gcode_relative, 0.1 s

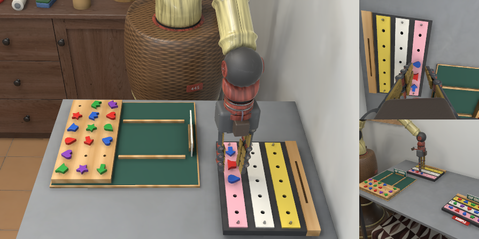R 706 -112 84, 0 0 -100, -20 -98 0, 36. Base. Camera 1393 -511 871, -72 28 -64, 35 94 1

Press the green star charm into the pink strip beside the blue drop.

G91 G1 X-9.3 Y-8.7 Z1.9 A0.0 B0.0 C4.2 S36.3
